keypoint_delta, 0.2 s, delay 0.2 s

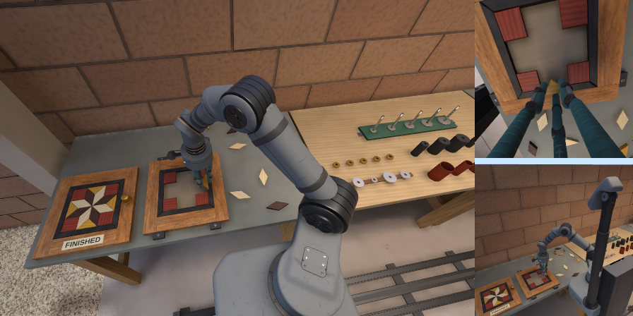R -132 712 443, 0 100 0, -68 0 74, 29. Base. Head -10 52. Camera 767, 0 79 62, 100 0 0

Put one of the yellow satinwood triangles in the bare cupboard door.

R494508500493501504504500498 B500500500 E499500
